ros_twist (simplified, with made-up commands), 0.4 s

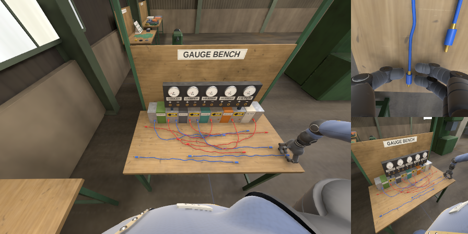R 411 -914 5, -1 -13 -99, 99 -15 1, 20, tips 0 -22 159, 15 21 160, -15 21 160. Base. Camera 133 -23 880, 67 -9 -73, -14 -99 -1

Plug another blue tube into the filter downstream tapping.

twist: {linear: {x: 0.000, y: 0.001, z: -0.009}, angular: {x: 0.00, y: 0.00, z: -0.01}}
gripper: {position: 0.009}
thumb: {thumb_x: 0.000, thumb_y: 0.017, thumb_z: -0.010}
index: {index_x: 0.000, index_y: -0.014, index_z: -0.006}
middle: {middle_x: 0.000, middle_y: -0.017, middle_z: -0.007}
cmd_vel: {linear: {x: 0.000, y: 0.000}, angular: {z: 0.000}}
